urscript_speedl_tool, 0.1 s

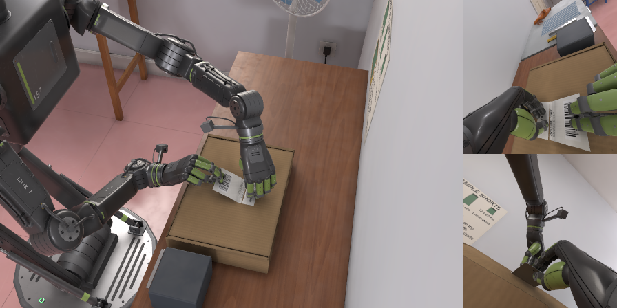R -31 949 791, 91 33 -24, 32 -94 -9, 0, tips 15 40 124, 24 52 125, 7 52 126, -10 43 56, -22 42 51. L 48 965 771, -1 100 5, -27 -5 96, 10, tips 16 -34 124, 22 -59 125, 4 -59 125, -13 -60 122, -28 -62 109. Base. Camera 1041, 0 73 68, 100 0 0

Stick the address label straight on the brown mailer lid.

speedl(in_tool([0.000, 0.000, 0.000, 0.00, 0.00, 0.00]), a=5) # right
rq_move(241) # right
set_thumb([0.000, -0.026, 0.001]) # right
set_index([0.001, 0.024, 0.000]) # right
set_middle([-0.001, 0.024, 0.000]) # right
set_ring([0.000, 0.000, 0.000]) # right
set_little([0.000, 0.000, 0.000]) # right
speedl(in_tool([0.000, 0.000, 0.000, 0.00, 0.00, 0.00]), a=5) # left
rq_move(227) # left
set_thumb([0.000, 0.000, 0.000]) # left
set_index([0.000, 0.000, 0.000]) # left
set_middle([0.000, 0.000, 0.000]) # left
set_ring([0.000, 0.000, 0.000]) # left
set_little([0.000, 0.000, 0.000]) # left
set_base([0.000, 0.000, 0.00])
